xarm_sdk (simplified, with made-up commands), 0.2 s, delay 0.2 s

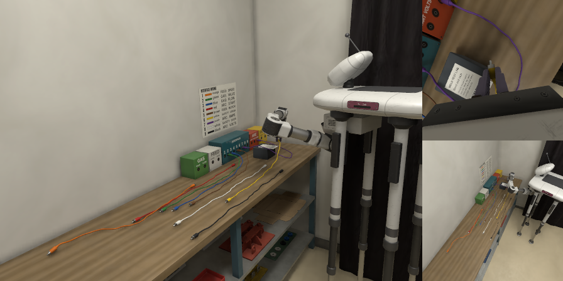R 686 -65 114, 34 -24 -91, -58 -81 -1, 13. Base. Camera -655 1452 668, 79 -56 -26, -59 -80 -7
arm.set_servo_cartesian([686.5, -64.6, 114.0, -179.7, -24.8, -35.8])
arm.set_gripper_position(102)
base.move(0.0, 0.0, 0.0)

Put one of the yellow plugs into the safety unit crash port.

arm.set_servo_cartesian([753.9, -111.6, 113.8, -179.4, -25.0, -17.6])
arm.set_gripper_position(2)
